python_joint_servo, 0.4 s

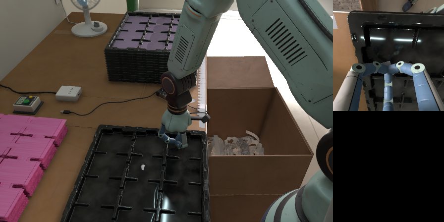R joints -2 40 114 -1 17 -105, 417 14 756, 0 0 -100, -31 95 0, 0, tips 0 -8 133, 7 4 133, -7 4 133. Torso joints 262. Camera -56 435 1428, 60 -48 -64, -62 -78 0
arm.servo_j([-0.032, 0.696, 1.992, -0.025, 0.300, -1.834])
arm.gripper.move(0.000)
arm.move_thumb(0.000, -0.008, 0.133)
arm.move_index(0.007, 0.004, 0.133)
arm.move_middle(-0.007, 0.004, 0.133)
torso.move(0.262)

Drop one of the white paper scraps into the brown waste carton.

arm.servo_j([-0.012, 0.608, 2.015, -0.012, 0.366, -1.866])
arm.move_thumb(0.000, -0.004, 0.130)
arm.move_index(0.002, 0.001, 0.130)
arm.move_middle(-0.002, 0.001, 0.129)
